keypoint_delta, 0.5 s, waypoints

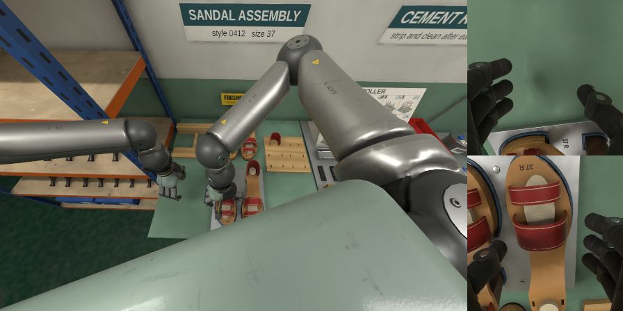R -36 595 174, -1 100 0, -100 -1 3, 78, tips 0 -49 145, 23 47 147, 0 47 147, -23 47 147. L -225 606 232, -1 100 0, 27 0 96, 65, tips 0 42 145, 23 -41 146, 0 -41 147, -23 -41 147. Base. Head -19 58. Camera 703, 0 85 53, 100 0 0

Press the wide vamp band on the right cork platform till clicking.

R456501499506500501497501502t500500500i500500500m500501500r500501500 L499500500502501505499500496t500501500i500500500m500500500 B500500500
